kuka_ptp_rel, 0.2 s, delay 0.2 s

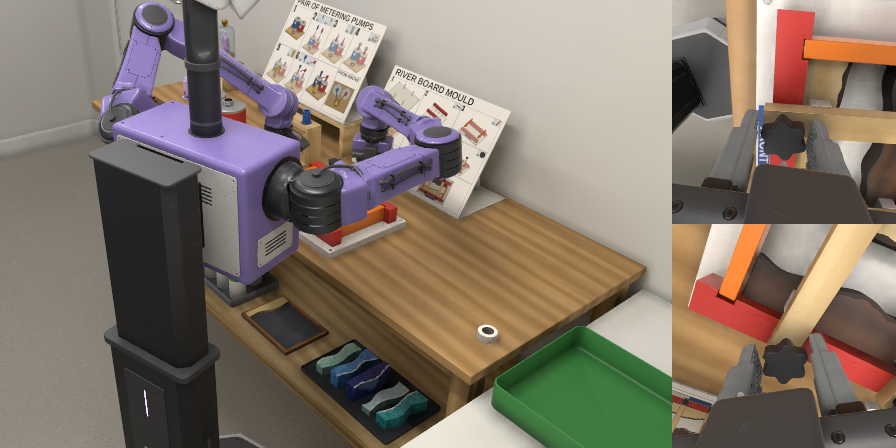R joints 97 26 81 85 -51 -103 -112, 542 -83 93, 0 -1 -100, -37 93 0, 44. L joints 130 31 49 120 -46 -71 158, 405 103 92, 0 0 -100, 92 -39 0, 44. Torso joints 746. Base. Camera -906 -912 958, 72 46 -51, 56 -83 4

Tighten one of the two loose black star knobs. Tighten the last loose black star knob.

R: PTP_REL {A1 -0.01, A2 -0.04, A3 -0.01, A4 -0.06, A5 0.03, A6 -0.01, A7 -0.01}
R: GRIP(23.8)
L: PTP_REL {A1 -0.08, A2 -0.17, A3 -0.02, A4 -0.11, A5 -0.02, A6 0.10, A7 0.01}
L: GRIP(0.0)
